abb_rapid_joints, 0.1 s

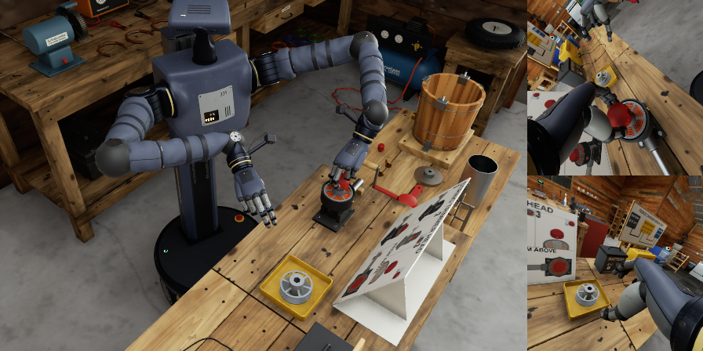R joints 104 35 -101 123 35 -89 118, 570 -92 1051, 48 14 -86, 84 -37 41, 75, tips 15 2 124, 24 91 126, 6 92 126, -10 40 66, -21 39 60. L joints 123 51 -125 96 -44 51 132, 534 195 1017, 0 0 -100, -29 96 0, 44, tips 16 -16 124, 23 -75 125, 6 -75 125, -10 -43 56, -22 -42 51. Torso joints 651. Base. Camera 1269 -580 1971, -61 41 -67, 54 84 3
T_ROB_R: MoveAbsJ [104.2,35.1,-101.3,122.9,34.7,-89.0,118.3], vmax, fine, tool0;
T_ROB_R: g_MoveTo 74.8;
T_ROB_R: Set_thumb [14.8,1.8,124.3];
T_ROB_R: Set_index [24.0,91.1,125.5];
T_ROB_R: Set_middle [5.8,92.0,125.6];
T_ROB_R: Set_ring [-9.9,40.1,66.1];
T_ROB_R: Set_little [-21.0,38.9,59.6];
T_ROB_L: MoveAbsJ [122.8,50.8,-125.4,96.2,-43.9,51.2,132.2], vmax, fine, tool0;
T_ROB_L: g_MoveTo 44.1;
T_ROB_L: Set_thumb [15.5,-15.8,124.4];
T_ROB_L: Set_index [23.2,-74.9,125.3];
T_ROB_L: Set_middle [6.4,-74.7,124.6];
T_ROB_L: Set_ring [-10.0,-43.2,56.0];
T_ROB_L: Set_little [-22.1,-42.1,50.7];
Set_torso [651.2];
Set_base [0.0,0.0,0.0];

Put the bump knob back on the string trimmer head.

T_ROB_R: Set_thumb [14.9,1.9,124.4];
T_ROB_R: Set_index [23.9,91.3,125.5];
T_ROB_R: Set_middle [5.8,91.9,125.6];
T_ROB_R: Set_ring [-10.0,40.4,65.5];
T_ROB_R: Set_little [-20.8,38.8,59.6];
T_ROB_L: MoveAbsJ [122.5,50.8,-125.4,96.2,-44.0,51.0,132.1], vmax, fine, tool0;
T_ROB_L: g_MoveTo 29.4;
T_ROB_L: Set_thumb [16.7,-42.8,118.4];
T_ROB_L: Set_index [21.8,-60.9,122.5];
T_ROB_L: Set_middle [6.3,-62.2,120.8];
T_ROB_L: Set_ring [-10.2,-43.0,55.8];
T_ROB_L: Set_little [-21.7,-42.1,50.6];
